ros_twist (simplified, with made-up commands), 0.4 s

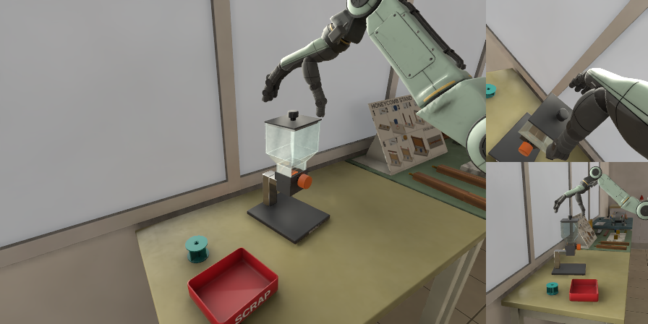R 692 105 1117, 13 6 -99, 90 41 14, 115, tips 20 -23 142, 27 135 143, 5 136 144, -16 136 139. Base. Camera 140 484 1260, 84 -36 -41, -41 -91 -5

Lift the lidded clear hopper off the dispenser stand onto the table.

twist: {linear: {x: -0.005, y: 0.002, z: -0.064}, angular: {x: -0.15, y: 0.31, z: 0.00}}
gripper: {position: 0.115}
thumb: {thumb_x: 0.000, thumb_y: 0.000, thumb_z: 0.000}
index: {index_x: 0.000, index_y: 0.000, index_z: 0.000}
middle: {middle_x: 0.000, middle_y: 0.000, middle_z: 0.000}
ring: {ring_x: 0.000, ring_y: 0.000, ring_z: 0.000}
cmd_vel: {linear: {x: 0.000, y: 0.000}, angular: {z: 0.000}}
